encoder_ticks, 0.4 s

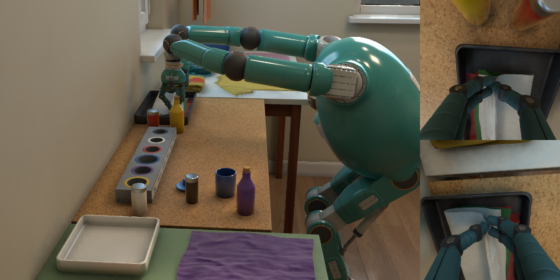R joints 123 41 -73 45 90 -94 -153, 699 -154 51, 5 0 -100, -100 -7 -5, 0, tips 0 -10 144, 12 2 146, -12 3 145. L joints 126 30 -75 42 -88 95 44, 673 53 52, 2 0 -100, 100 8 2, 0, tips 0 11 144, 12 -1 145, -12 -2 146. Torso joints 317. Base. Camera 259 1877 663, 14 -92 -37, -99 -15 0
3443,2512,1218,2555,3070,978,305,0,0,-10,144,12,2,146,-12,3,145,3482,2394,1194,2531,1051,3126,2550,0,0,11,144,12,-1,145,-12,-2,146,317,0,0,2048

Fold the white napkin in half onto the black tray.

3443,2512,1218,2555,3070,978,305,30,0,-25,146,12,23,147,-12,23,147,3483,2394,1194,2530,1051,3127,2550,29,0,24,145,12,-23,146,-12,-23,146,317,0,0,2048
